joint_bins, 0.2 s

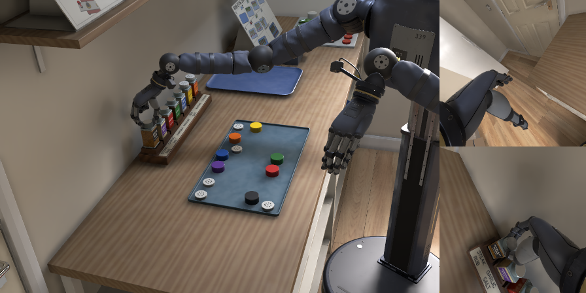R joints 40 46 9 44 31 -60 -9, 575 -694 1008, 0 0 -100, 87 -49 0, 28, tips 15 26 124, 24 69 125, 6 69 125, -10 42 56, -22 42 51. L joints 76 29 -63 107 48 -98 64, 566 84 1205, 0 0 -100, -100 0 0, 96, tips 15 12 123, 21 -106 124, 4 -106 125, -13 -107 122, -28 -104 102. Torso joints 847. Base. Camera 1422 618 1882, -56 -63 -54, -71 70 -7

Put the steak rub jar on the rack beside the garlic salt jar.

127 127 128 124 128 133 126 34 128 128 128 128 128 128 128 128 128 128 128 128 128 128 128 128 128 128 128 128 128 128 255 128 128 128 128 128 128 128 128 128 128 128 128 128 128 128 128 128 128 128
